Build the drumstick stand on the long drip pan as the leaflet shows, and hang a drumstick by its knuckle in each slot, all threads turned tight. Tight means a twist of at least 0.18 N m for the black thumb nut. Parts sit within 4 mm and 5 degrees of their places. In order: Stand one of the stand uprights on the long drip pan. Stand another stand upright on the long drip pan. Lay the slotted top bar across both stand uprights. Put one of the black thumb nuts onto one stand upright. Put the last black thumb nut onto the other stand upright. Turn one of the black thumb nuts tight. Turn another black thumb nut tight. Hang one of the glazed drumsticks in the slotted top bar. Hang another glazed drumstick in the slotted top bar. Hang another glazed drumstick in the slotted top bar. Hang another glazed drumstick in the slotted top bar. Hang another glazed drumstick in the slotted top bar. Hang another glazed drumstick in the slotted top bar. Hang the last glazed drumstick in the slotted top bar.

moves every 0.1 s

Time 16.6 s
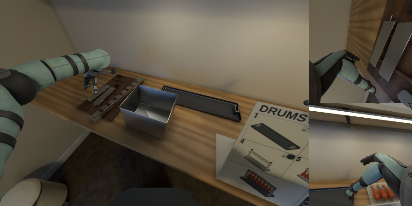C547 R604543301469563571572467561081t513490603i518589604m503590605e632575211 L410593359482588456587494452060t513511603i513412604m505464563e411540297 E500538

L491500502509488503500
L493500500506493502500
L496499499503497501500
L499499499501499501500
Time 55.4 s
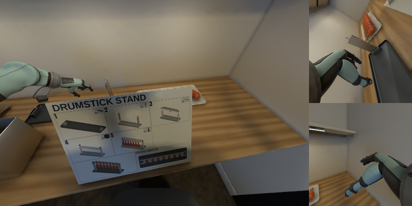C547 R620527289469563571572467561081t513490603i518589604m503590605e632570206 L410587347495595532412511454034t513493605i513428606m505464563e370549255 E500538

L492494485506524512500e498504495
L494495488505519508500
L496496491504514505500
L498497495502508503500
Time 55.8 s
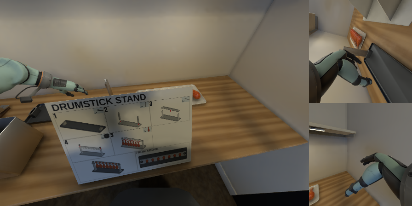C547 R620527289469563571572467561081t513490603i518589604m503590605e632570206 L407585342494591541402501483034t513493605i513428606m505464563e369550252 E500538

hold
hold
hold
B499504500
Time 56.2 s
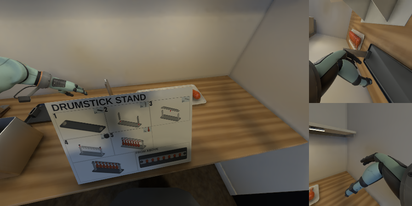C547 R620527289469563571572467561081t513490603i518589604m503590605e632570206 L407585342494591542401500485034t513493605i513428606m505464563e369550252 E500538

B497510500
B496516500
B494523501
B492529501
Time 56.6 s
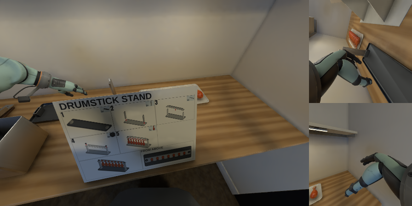C547 R620527289468563571572467561081t513490603i518589604m503590605e631570206 L407585341493591542401500485034t513493605i513428606m505464563e368550252 E500538

B491535500
B490540500
B488545501
B487550501
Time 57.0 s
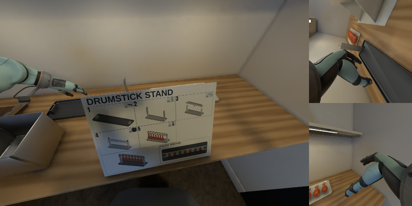C547 R620527289468563571572467561081t513490603i518589604m503590605e631570205 L407585341494591541401500485034t513493605i513428606m505464563e369550252 E500538

B486555501
B485559501
B484562501
B483564502
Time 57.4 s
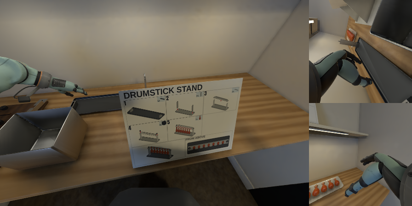C547 R620527289468563571572467561081t513490603i518589604m503590605e632570206 L407585341494591542401500485034t513493605i513428606m505464563e369550252 E500538

B482566502
B482568501
B482569501
B482569501
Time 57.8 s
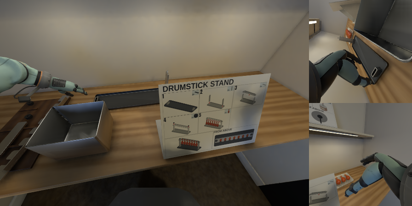C547 R620527289468563571572467561081t513490603i518589604m503590605e632570206 L407585342494591542401500485034t513493605i513428606m505464563e369550252 E500538

B482569501
B482569502
B482567502
B483564501
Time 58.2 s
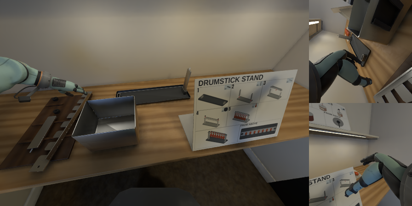C547 R620527289469563571572467561081t513490603i518589604m503590605e632570206 L407585342494591542401500485034t513493605i513428606m505464563e370550252 E500538

B484561501
B485559501
B486555501
B487550501
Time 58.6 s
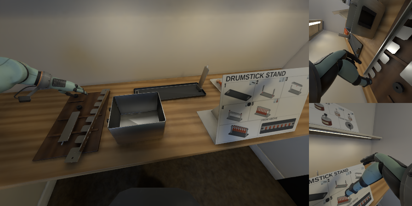C547 R620527289469563571572467561081t513490603i518589604m503590605e632570206 L407585342494591542401500485034t513493605i513428606m505464563e370550253 E500538

B488545501
B490540501
B491535500
B492529500
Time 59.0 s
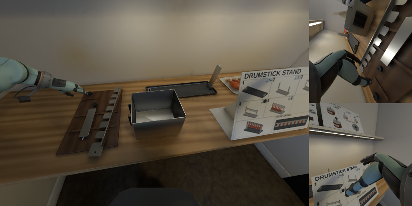C547 R620527289469563571572467561081t513490603i518589604m503590605e633570206 L408585342494591542401500485034t513493605i513428606m505464563e370550253 E500538

B494522501
B496516501
B498510500
hold
